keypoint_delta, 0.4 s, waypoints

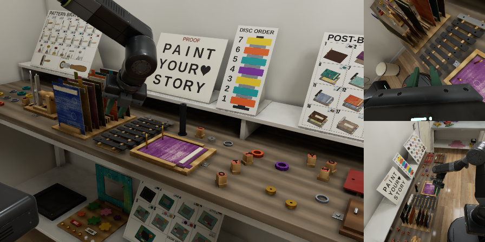R -187 328 893, -41 79 45, 91 30 30, 26. Base. Camera 462, 1 37 93, 100 -2 0

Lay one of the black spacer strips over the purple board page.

R459506552543546423533527451 B500500500
